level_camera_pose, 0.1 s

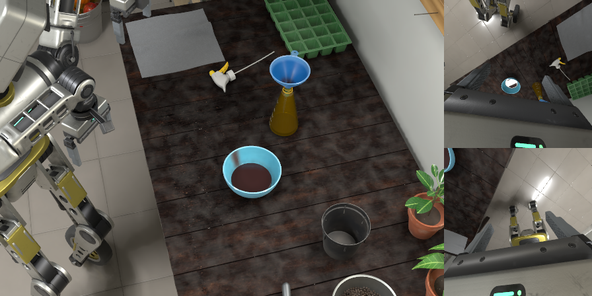R -312 1255 977, 0 100 0, -51 0 -86, 110. L -226 1154 1283, -2 100 -2, 48 3 87, 110. Camera 1638, 0 79 61, 100 0 0
R422814494500600500449500414110 L443789571498600498548503587110

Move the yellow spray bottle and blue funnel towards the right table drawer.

L446791573495600492540509591110
